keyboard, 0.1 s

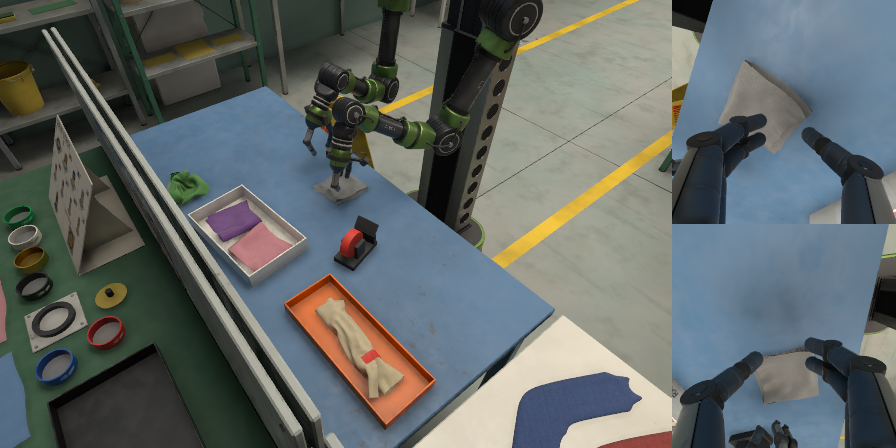R -75 850 1179, 4 99 -10, 81 2 58, 45, tips 0 -32 145, 12 31 147, -12 31 146. L -12 857 1016, -1 97 23, -35 21 -91, 38, tips 0 28 146, 12 -27 147, -12 -27 147. Base. Camera 944, -2 72 69, 100 3 0

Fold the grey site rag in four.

R> d8 f1 w9 k1 j3 z3 L> d1 f1 w3 k2 q2
